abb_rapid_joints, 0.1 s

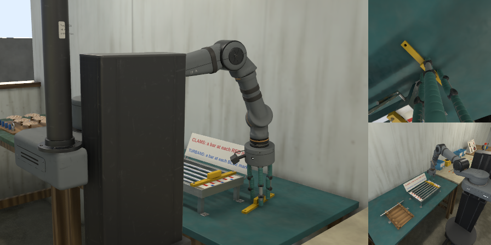R joints 80 26 69 87 8 19 -44, -21 -591 26, 2 -15 -99, -98 -18 0, 45. Torso joints 870. Base. Camera -871 575 580, 71 -67 -20, -68 -73 2
MoveAbsJ [80.4,25.9,69.1,86.8,8.0,19.4,-43.8], vmax, fine, tool0;
g_MoveTo 44.5;
Set_torso [869.5];
Set_base [0.0,0.0,0.0];

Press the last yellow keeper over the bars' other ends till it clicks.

MoveAbsJ [80.4,25.9,69.2,86.7,8.1,19.3,-43.8], vmax, fine, tool0;
